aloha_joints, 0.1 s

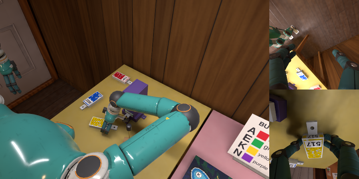R joints 102 53 -91 120 87 -56 -106, 370 -24 21, -8 29 -95, -97 -24 1, 55, tips 0 -39 146, 12 34 147, -12 33 147. L joints 86 135 -74 130 -67 73 62, 281 458 170, 3 -4 -100, 68 73 -1, 102, tips 0 60 146, 12 -59 147, -12 -59 147. Torso joints 430. Base. Camera -21 -403 832, 61 34 -72, 49 -87 0
[1.507, 2.352, -1.294, 2.264, -1.175, 1.272, 1.083, 0.81, 0.000, 0.060, 0.146, 0.012, -0.059, 0.147, -0.012, -0.059, 0.147, 1.772, 0.922, -1.580, 2.094, 1.526, -0.969, -1.853, 0.44, 0.000, -0.039, 0.146, 0.012, 0.034, 0.147, -0.012, 0.033, 0.147, 0.430, 0.000, 0.000, 0.000]

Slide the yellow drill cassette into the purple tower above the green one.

[1.507, 2.351, -1.294, 2.264, -1.175, 1.271, 1.083, 0.81, 0.000, 0.060, 0.145, 0.012, -0.059, 0.146, -0.012, -0.059, 0.147, 1.773, 0.923, -1.580, 2.094, 1.526, -0.969, -1.853, 0.30, 0.000, -0.032, 0.145, 0.012, 0.029, 0.146, -0.012, 0.028, 0.146, 0.430, 0.000, 0.000, 0.000]
